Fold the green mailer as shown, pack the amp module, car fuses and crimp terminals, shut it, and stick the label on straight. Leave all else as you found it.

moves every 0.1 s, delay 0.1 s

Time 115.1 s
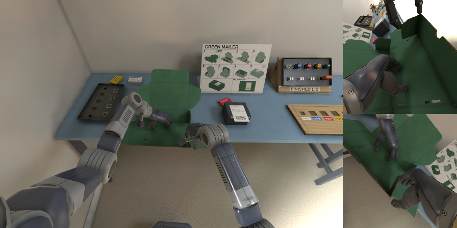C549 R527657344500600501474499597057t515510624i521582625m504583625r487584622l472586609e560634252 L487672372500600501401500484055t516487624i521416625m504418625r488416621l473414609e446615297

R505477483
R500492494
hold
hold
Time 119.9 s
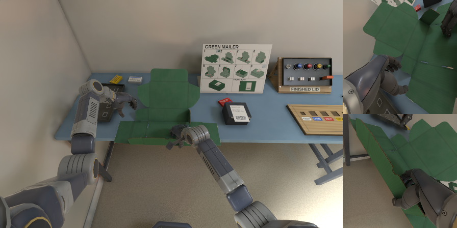C549 R509673353499600503455496589059t515514624i521589625m503588624r487581622l472583609e560632261 L444653387501600500436500423058t515489624i521417625m504416625r488416621l472414609e434616293

L499524524500489501500
L511535519
L516531500
L516517477
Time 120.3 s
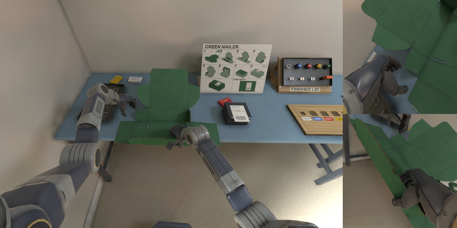C549 R509673353499600503455496589060t515514624i521589625m504588624r487581622l472583609e560632261 L444665396500600499446499416058t515489624i521417625m504416625r488416621l472414609e435610299

L514503463
L513491459
L519487462500500500500
R501510494495499499500 L528486469501499499500
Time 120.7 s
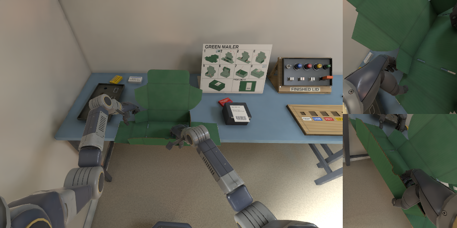C549 R509673353499600503455496589060t515514624i521589625m503588624r487581622l472583609e560632261 L450665381500600501447500415058t515489624i521417625m504416625r488416621l472414609e438622286

L536489478503496498500
L541494486505492497500
L541501494506488497500
L539507501506485497500i501499500
